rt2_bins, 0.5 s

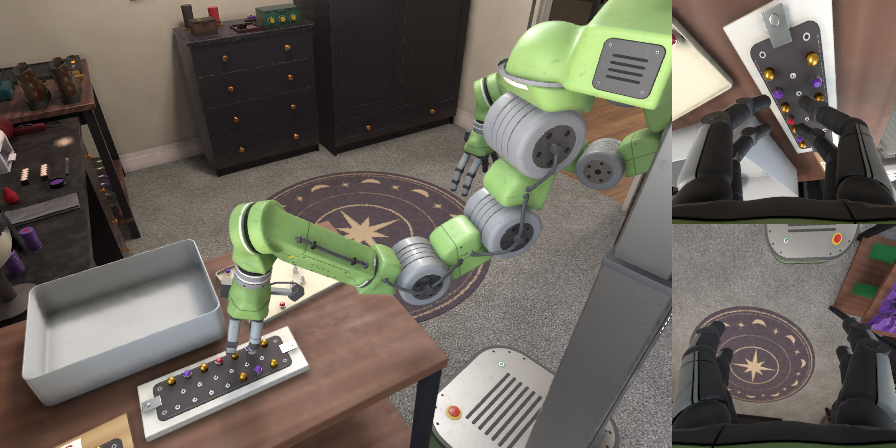R 362 -141 62, 0 0 -100, 0 100 0, 126, tips 18 -74 147, 18 74 147, -18 74 147, -18 -74 147. L 316 643 70, 14 22 -97, -82 57 1, 30, tips 19 23 147, 18 -23 146, -18 -23 146, -18 22 146. Base. Camera -209 836 705, 63 -51 -59, -65 -76 -4

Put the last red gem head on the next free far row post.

0 128 128 128 128 128 128 0 128 128 128 128 128 128 128 128 128 128 128 128 151 96 128 128 128 59 194 128 128 128 128 128 128 128 128 128 128 128 128 128 128 128
